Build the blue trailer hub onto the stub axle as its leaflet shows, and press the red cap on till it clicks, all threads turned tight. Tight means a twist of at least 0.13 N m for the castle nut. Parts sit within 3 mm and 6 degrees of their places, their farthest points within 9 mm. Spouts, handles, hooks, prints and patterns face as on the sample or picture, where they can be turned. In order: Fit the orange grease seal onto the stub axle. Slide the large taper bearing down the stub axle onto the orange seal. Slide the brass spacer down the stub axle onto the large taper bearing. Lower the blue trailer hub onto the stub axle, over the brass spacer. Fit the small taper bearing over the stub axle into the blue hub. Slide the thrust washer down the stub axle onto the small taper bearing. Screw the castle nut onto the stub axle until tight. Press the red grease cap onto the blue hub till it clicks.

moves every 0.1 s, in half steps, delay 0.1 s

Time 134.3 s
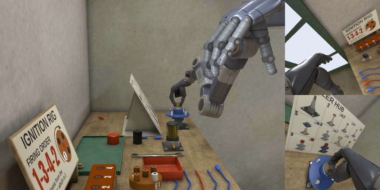C510 R546583657500600500416500554016t514530624i524560625m507563625r490540561l479540555e573572582 L540513385500600500598500520096t515512623i521394624m504394625r487393622l472396602e623512377

R504498501500538500500
R504498501500538500500t506525491i497489496m499486494r500501497l500500498
R504498501500538500500
R504498501500538500500
R504498501500540500500r499501499l500501499
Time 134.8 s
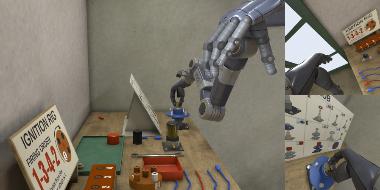C510 R545583657500600500440500580016t511530624i524559625m506564626r491541557l479540552e573574575 L540513385500600500598500520096t515512623i521394624m504394625r487393622l472396602e623512377

R506498503500540500500t509525491r499501499
R507498501500540500500
R507498501501540499500
R507498501501540499500t511525490m499485493r500501499l500501499
R508498503499540499500
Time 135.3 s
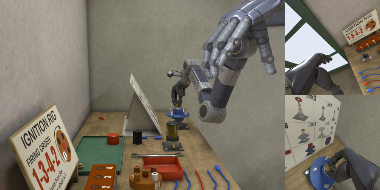C510 R545583657500600501471499596016t508531624i524558625m507565626r490542556l478541551e572575571 L540513385500600500598500520096t515512623i521394624m504394625r487393622l472396602e623512377

R510498502499532499500t515526491i498492497m499483493r500501499
R510498502t517525491
Rt519526491m499482492
hold
Rt520525490
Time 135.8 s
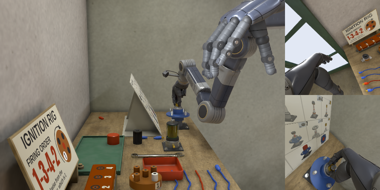C510 R545583657500600500484500599015t507531623i524557625m508565626r490543556l478542551e571575571 L540513385500600500598500520096t515512623i521394624m504394625r487393622l472396602e623512377

Rm497484493
R510498502500506500500
R510498502500514500500t520525491m498482492
R510498502499522499500
R510498502499526499500
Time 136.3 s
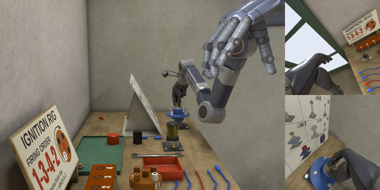C510 R545583657500600501490499600015t507531623i525557625m507566626r490543556l478542551e571575570 L540513385500600500598500520096t515512623i521394624m504394625r487393622l472396602e623512377

R510498502499526499500t520525490i497492496m498480491
R510498502499520499500
hold
hold
R513496502t515521493i498494498m499484493
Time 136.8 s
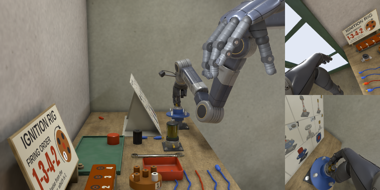C510 R544583657500600501501499600014t505532623i525556624m507566626r490543556l478542551e570575570 L540513385500600500598500520096t515512623i521394624m504394625r487393622l472396602e623512377

R513494502t507508499i499498499m499493498
Rt500499500i500501500m500501500
R510492502t500498500i499502500m500502500
R513488502t501497500i500503500m500503500
R511484500t501496500i499503500m500503500
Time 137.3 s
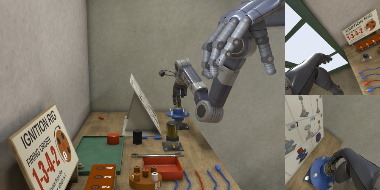C510 R546582657500600501503499600020t505530623i526561625m506568626r490543556l478542551e569574571 L540513385500600500598500520096t515512623i521394624m504394625r487393622l472396602e623512377

R503476497499496501500t505489501i501512500m500510500r500498503l500499501
R497466489499492501500t507482501i499523499m500516499r500498506l501498505
R486458466500488500500t507477501i499529499m500522499r500499505l500498504
R478458440499486499500t505476500i498526500m500523499r500500503l501498504
R472466418499486499500t503483500m500514500r500500502l500499504
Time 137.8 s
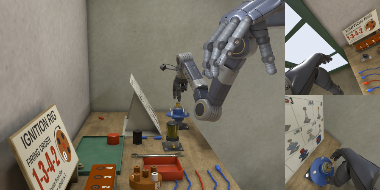C510 R543573650500600500495500600075t513504624i525593625m506594625r490541561l478539555e567573571 L540513385500600500598500520096t515512623i521394624m504394625r487393622l472396602e623512377

R470476406500486500500m500505500r500500502
R467484401500486500500r500500502l500500503
R466490399497486500500r500500502
R464494401497486500500r500500502
R464496401499484501500r500500502
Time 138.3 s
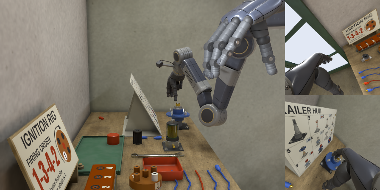C510 R534568623500600501482499598090t514495624i524599625m506599625r490541565l478539559e572577562 L540513385500600500598500520096t515512623i521394624m504394625r487393622l472396602e623512377

R466496399500484500500
R466494399499486499500
R461496401497486500500
R456500406497486500500e499500493
R443508416499486499500
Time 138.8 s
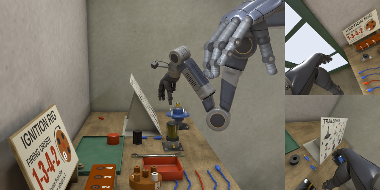C510 R524567598500600501470499595090t514495624i524599625m506599625r490541566l478539560e575578557 L540513385500600500598500520096t515512623i521394624m504394625r487393622l472396602e623512377

R429516430499484501500
R417526450499484501500
R408534469499486501500
R405540489499486501500
R404544502499486501500
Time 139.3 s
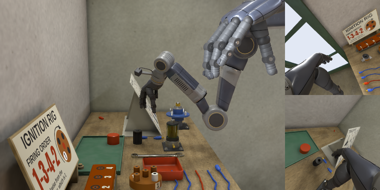C510 R500575583500600500456500590090t514495624i524599625m506599625r490541566l478539560e569576555 L540513385500600500598500520096t515512623i521394624m504394625r487393622l472396602e623512377

R404546508499486501500
R404546510499484501500
R407548510499484501500
R412552510500486503500
R428554509500486503500
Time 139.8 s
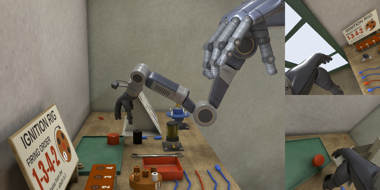C510 R476587584501600500445501583090t514495624i524599625m506599625r490541566l478539560e561573556 L540513385500600500598500520096t515512623i521394624m504394625r487393622l472396602e623512377

R448552507500486503500
R472542505501488501500
R491528506501490501500
R500514506
hold
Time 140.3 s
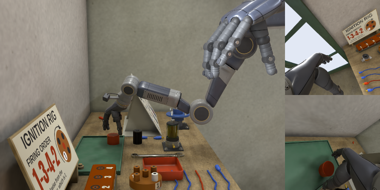C510 R466598585501600500436500577090t514495624i524599625m506599625r490541566l478539560e557571557 L540513385500600500598500520096t515512623i521394624m504394625r487393622l472396602e623512377

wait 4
R503500503
hold
hold
hold
R501514501t501509500i499490500m500492500
R500530503499500501500t501513500i499487500m500488500
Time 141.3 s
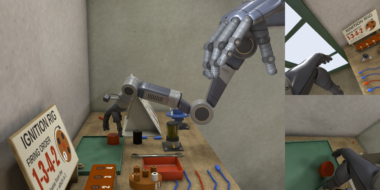C510 R466599585500600500436500577089t514495624i524599625m506599625r490541566l478539560e558571557 L540513385500600500598500520096t515512623i521394624m504394625r487393622l472396602e623512377

R501530501t500512500i500487500m500488500
R501520501t500512500i500487500m500488500
R501510501t500512500i500487500m500488500
Rt500511500i500488500m500488500
Rt500499500i500499500m500495500
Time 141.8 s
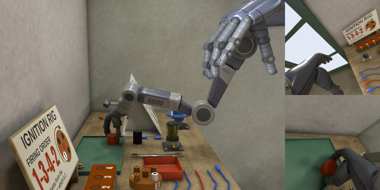C510 R466604585500600500436500577052t515513625i524579625m506580626r490541566l478539560e559572557 L540513385500600500598500520096t515512623i521394624m504394625r487393622l472396602e623512377

Rt501516498i499494499m500495498r500500499l501500499
Rt503535492i498486497m499488496r500500497l501500497
Rt504546485i498479495m499481493
Rr500500497l501500497
Rt504545484i498475494m500477492r500500497l501501497
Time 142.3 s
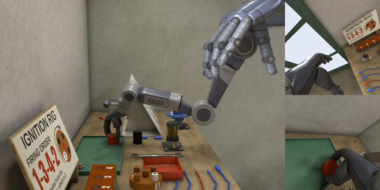C510 R466605585500600500436500577047t515515624i524577625m505578625r490541563l479539557e559572557 L540513385500600500598500520096t515512623i521394624m504394625r487393622l472396602e623512377

hold
Rr500500497l500500498
Rl500500498
Rr500501497
hold
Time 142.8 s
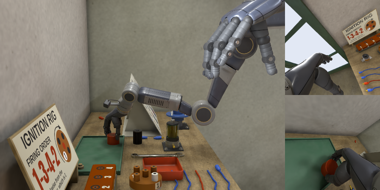C510 R466604585500600500436500577047t515516625i525577625m506578625r490541559l479539553e559572557 L540513385500600500598500520096t515512623i521394624m504394625r487393622l472396602e623512377

Rl500501499
R501496501r499501498
R501482501
R501464501r500501499l500501499
R508440503500502500500
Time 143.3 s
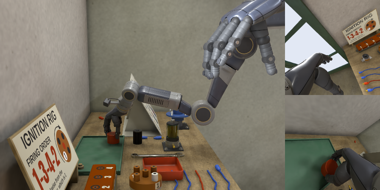C510 R466602585500600500436500577047t515516625i525577625m506578625r490542556l479541552e559572557 L540513385500600500598500520096t515512623i521394624m504394625r487393622l472396602e623512377

R518422504
R538416507500502500500
R561420510
R578432513499502499500
R588442515
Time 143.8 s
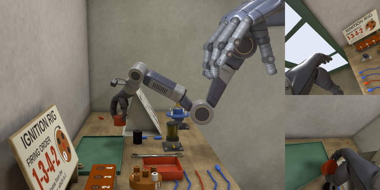C510 R475582587499600500437500578047t515516625i525577625m506578625r490542556l478541551e558571557 L540513385500600500598500520096t515512623i521394624m504394625r487393622l472396602e623512377

R593446515501502499500
R596448518501502499500
R595452525499502499500
R592456533499502499500
R587464549
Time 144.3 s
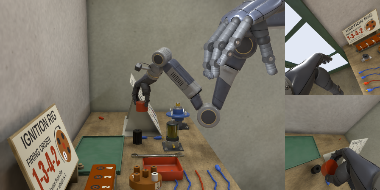C510 R502566593499600500439499579047t515516625i525577625m506578625r490542556l478541551e566575558 L540513385500600500598500520096t515512623i521394624m504394625r487393622l472396602e623512377

R584474563500502497500
R574484576499504499500
R566492584
R559498591501502499500e504498533
R554502595501502499500i497474493
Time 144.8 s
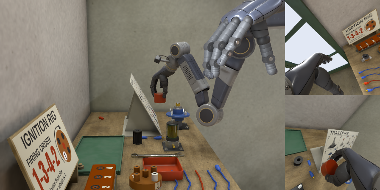C510 R522562613500600500441500580047t515516625i525577625m506578625r490542556l478541551e568575564 L540513385500600500598500520096t515512623i521394624m504394625r487393622l472396602e623512377

R551504595500502500500
R551502595500502500500
R553504594500502500500
R553504594
R553508594503504500500
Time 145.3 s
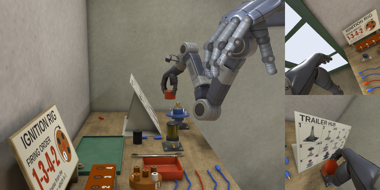C510 R535563638500600499442501581047t515515625i525577625m506578625r490542556l478541551e566572575 L540513385500600500598500520096t515512623i521394624m504394625r487393622l472396602e623512377

R550514591
R543520578500502500500
R533526560500502500500
R521526536
R511524514
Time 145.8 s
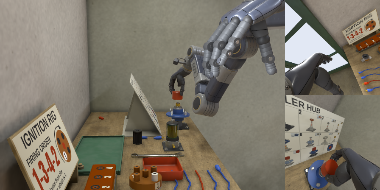C510 R545569657500600499443501582047t515515625i525577625m506578625r490542556l478541551e567570582 L540513385500600500598500520096t515512623i521394624m504394625r487393622l472396602e623512377

hold
R501502499
hold
R501500501
R501502501
R503516500
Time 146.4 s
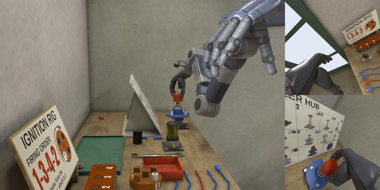C510 R546571658500600500444500583047t515515625i525577625m506578625r490542556l478541551e568571581 L540513385500600500598500520096t515512623i521394624m504394625r487393622l472396602e623512377

R501530499
R501534499
R503528500t505545483i496474493
R503522500
R503516500
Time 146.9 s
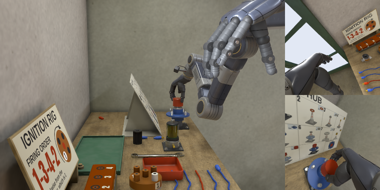C510 R546579657500600500444500583047t515516624i524577625m506578625r490542556l478541551e571573577 L540513385500600500598500520096t515512623i521394624m504394625r487393622l472396602e623512377

R503512500
R501512501
R501512501
R503514500
R501520501
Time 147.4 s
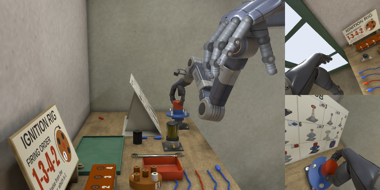C510 R546581657500600500444500583047t516515624i523577625m506577625r490542556l478541551e572574576 L540513385500600500598500520096t515512623i521394624m504394625r487393622l472396602e623512377

R501524501
R501530501
R501534501t504545484i498476494
hold
hold
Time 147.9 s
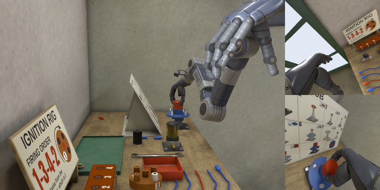C510 R546582657499600502444498583047t516515624i524576625m506577625r490542556l478541551e572574575 L541513384500600501598500520096t515512623i521394624m504394625r487393622l472396602e623512377

R501538501
R503542500
R504544501
R503548500
hold
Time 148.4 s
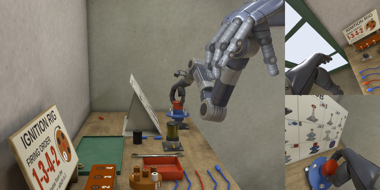C510 R545582657499600502444498583047t516514624i524576625m506576624r490542556l478541551e573574575 L541513384500600501598500520096t515512623i521394624m504394625r487393622l472396602e623512377

R503546500494500497500
hold
hold
R503526500t503536491i498482497m500484496
R503508500t501513498i499494499m500494499
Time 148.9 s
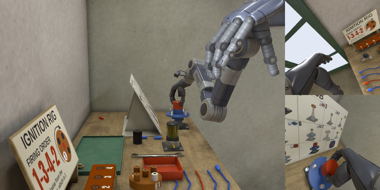C510 R545582657499600502444498583047t516514624i524576625m506576624r490542556l478541551e573575575 L541513384500600501598500520096t515512623i521394624m504394625r487393622l472396602e623512377

R503504500t500499500i500501500m500501500
R504502499t500498500i500502500m500502500
R504498499t500498500i500504500m500503500
R504494499t500497500i500504500m500504500
R503482500t500491499i500512500m500513500r500500503l500500503
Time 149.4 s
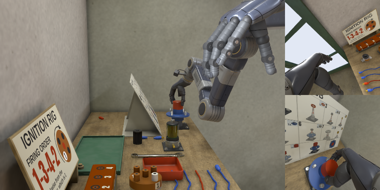C510 R546581657500600500444500583055t516510624i524580625m506580624r490542556l478541551e572574576 L540513385500600500598500520096t515512623i521394624m504394625r487393622l472396602e623512377

R501466501t499489500i500513500m500515501r500499504l500499503
R500448506t499493500m500510500r500498507l501498506
R497436514m500502500
R487436535r499501503l500500503
R477446556r500500502l500500502
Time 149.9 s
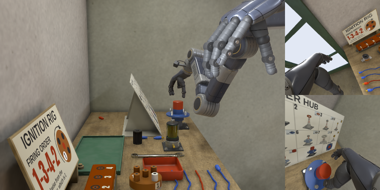C510 R544567661500600500444500583077t515501624i524593625m506593625r490541564l479539558e565568585 L540513385500600500598500520096t515512623i521394624m504394625r487393622l472396602e623512377

R474464565r500500502
R475482561
R484494544r500499501l500500501
R491496525
R497498511
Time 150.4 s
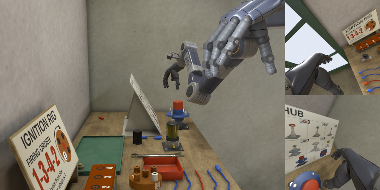C510 R538562674500600499444501583077t515500624i524593625m506592625r490540566l478539559e561559596 L540512385500600500598500520096t515512623i521394624m504394625r487393622l472396602e623512377

hold
hold
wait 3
R503500497
hold
hold
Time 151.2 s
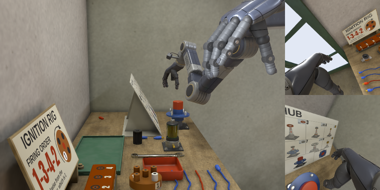C510 R538562675500600500444500583077t515500624i524593625m506592625r490540566l478539559e561559596 L540513385500600500598500520096t515512623i521394624m504394625r487393622l472396602e623512377

hold
hold
hold
hold
hold
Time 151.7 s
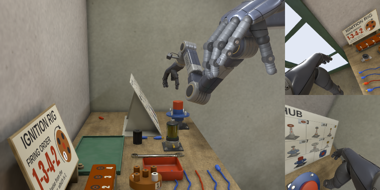C510 R538562674500600500444500583077t515500624i524593625m506592625r490540566l478539559e561559596 L540513385500600500598500520096t515512623i521394624m504394625r487393622l472396602e623512377

hold
hold
hold
hold
hold
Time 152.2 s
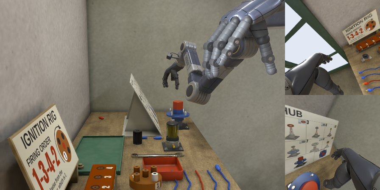C510 R538562674500600500444500583077t515500624i524593625m506592625r490540566l478539559e561559596 L540513385500600500598500520096t515512623i521394624m504394625r487393622l472396602e623512377

done
